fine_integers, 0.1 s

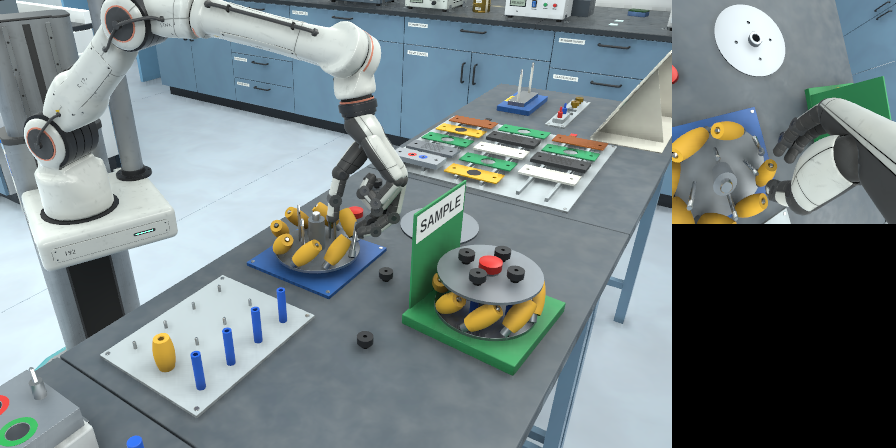R 615 387 110, -8 -50 -86, 51 72 -46, 37, tips 22 38 177, 34 95 178, 9 96 179, -14 59 84, -31 57 76. Camera 1399 -117 616, -75 45 -48, 53 85 -2
61548,38708,10971,8216,28559,-7979,3682,2154,3767,17706,3373,9533,17847,925,9625,17858,-1394,5885,8352,-3122,5735,7559

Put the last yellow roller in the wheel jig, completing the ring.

62565,33965,12188,8176,28943,-6978,3853,2165,3594,17702,3371,9638,17848,925,9625,17758,-1394,5785,8752,-3022,5535,8159
